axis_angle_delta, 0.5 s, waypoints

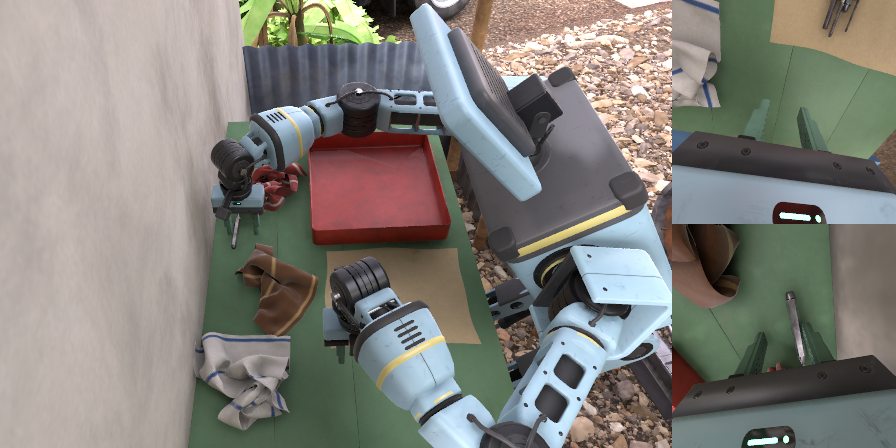R 690 -145 16, 2 1 -100, 100 -4 2, 50. L 459 248 102, 0 -1 -100, -100 1 0, 40. Base. Camera 522 737 974, -4 -68 -73, -100 6 0

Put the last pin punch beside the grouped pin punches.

right position: 0.0 0.0 0.0; gripper: 3.6
left position: 0.0 0.0 0.0
base: 0.0 0.0 0.0
